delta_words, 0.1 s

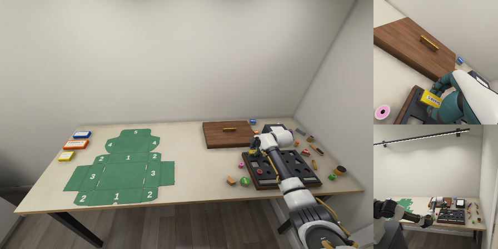R 367 639 551, -1 100 0, 1 0 100, 21, tips 15 27 124, 24 63 126, 6 64 125, -10 43 56, -22 42 51. Base. Camera 706, 0 63 77, 100 0 0

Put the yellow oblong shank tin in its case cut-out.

R down 4 close 15t501514496i499492498m500494498r500500500l500500500 B500500500
